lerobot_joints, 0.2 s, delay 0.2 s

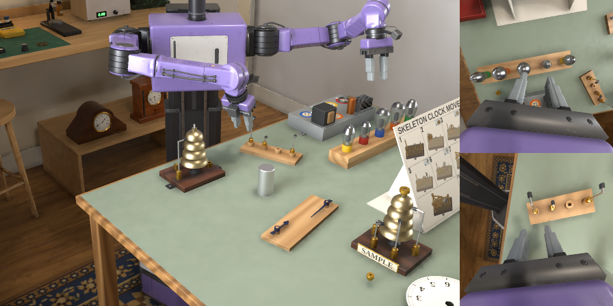R joints 99 7 83 84 94 92 -98, 402 115 119, -32 24 -92, 61 79 0, 34. L joints 100 104 110 107 46 129 -32, 375 557 259, 29 6 -96, 20 -98 0, 38. Torso joints 734. Base. Camera 2053 -203 917, -87 15 -47, 15 99 3
{"right_j1.pos": 98.7, "right_j2.pos": 7.0, "right_j3.pos": 83.4, "right_j4.pos": 83.5, "right_j5.pos": 94.3, "right_j6.pos": 91.8, "right_j7.pos": -97.5, "right_grip.pos": 36, "left_j1.pos": 99.9, "left_j2.pos": 104.4, "left_j3.pos": 110.2, "left_j4.pos": 106.9, "left_j5.pos": 45.9, "left_j6.pos": 128.8, "left_j7.pos": -32.5, "left_grip.pos": 41, "t1.pos": 734.2, "forward.pos": 0.0, "left.pos": 0.0, "turn_left.pos": 0.0}

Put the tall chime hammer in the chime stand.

{"right_j1.pos": 94.4, "right_j2.pos": 3.6, "right_j3.pos": 81.9, "right_j4.pos": 84.4, "right_j5.pos": 92.6, "right_j6.pos": 86.8, "right_j7.pos": -94.5, "right_grip.pos": 36, "left_j1.pos": 99.9, "left_j2.pos": 104.4, "left_j3.pos": 110.2, "left_j4.pos": 106.9, "left_j5.pos": 45.9, "left_j6.pos": 128.7, "left_j7.pos": -32.5, "left_grip.pos": 41, "t1.pos": 734.3, "forward.pos": 0.0, "left.pos": 0.0, "turn_left.pos": 0.0}
